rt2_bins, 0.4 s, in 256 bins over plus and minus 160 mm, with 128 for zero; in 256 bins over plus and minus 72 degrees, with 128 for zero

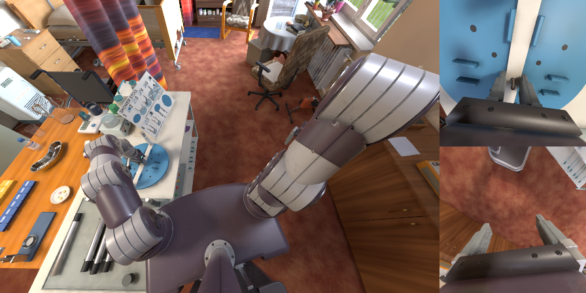R 204 -418 395, -1 0 -100, 85 53 -1, 94. L 515 364 45, 0 0 -100, 40 92 0, 30. Base. Camera 7 -18 928, 48 -14 -87, -27 -96 0

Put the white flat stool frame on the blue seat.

0 128 128 128 128 128 128 0 128 127 127 128 128 128 120 128 128 128
